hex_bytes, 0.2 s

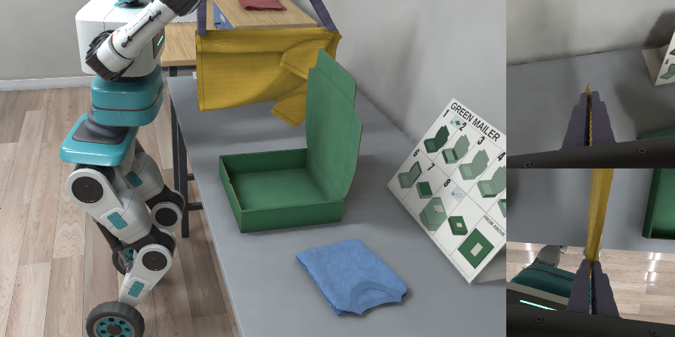R -134 457 1584, -1 100 0, 17 0 -99, 4. L 248 453 1650, 56 83 -2, 16 -14 -98, 5. Base. Camera 824, 2 50 87, 100 -3 0

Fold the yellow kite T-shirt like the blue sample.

800800800800800800F367FF8037FA800800800F2C800800800
